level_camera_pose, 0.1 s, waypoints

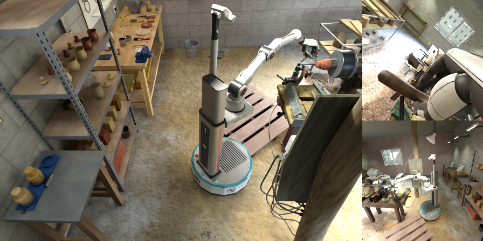R 1125 1116 1849, 33 94 -5, 94 -32 12, 26, tips 21 38 176, 30 86 178, 6 85 178, -18 81 172, -39 83 155. Base. Camera 1387, -4 72 69, 100 5 0
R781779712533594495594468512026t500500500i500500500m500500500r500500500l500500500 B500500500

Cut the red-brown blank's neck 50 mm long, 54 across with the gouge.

R781779711533594495594468513011t494528491i500486495m500489495r500496498 B500500499
